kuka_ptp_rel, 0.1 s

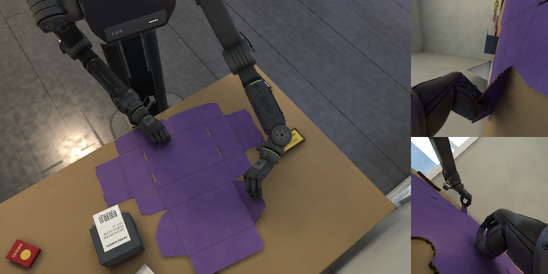R joints -32 -1 -19 113 -14 -2 3, 377 -33 12, 66 21 -73, 69 22 69, 0, tips 14 38 90, 16 46 91, 5 37 57, -9 35 51, -18 33 47. L joints 42 14 -21 39 108 -53 -134, 677 130 42, 68 -35 -64, 1 88 -47, 0, tips 13 -26 104, 18 -37 104, 4 -37 103, -10 -38 102, -24 -40 92. Torso joints 735. Base. Camera 903 -150 1038, -42 21 -88, 43 90 1

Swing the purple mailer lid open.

R: PTP_REL {A1 -0.04, A2 0.00, A3 -0.03, A4 0.12, A5 -0.01, A6 -0.09, A7 -0.01}
R: SET_index({index_x 0.4, index_y 1.3, index_z -0.2})
L: PTP_REL {A1 -1.97, A2 2.37, A3 -1.19, A4 6.62, A5 1.38, A6 0.26, A7 0.45}
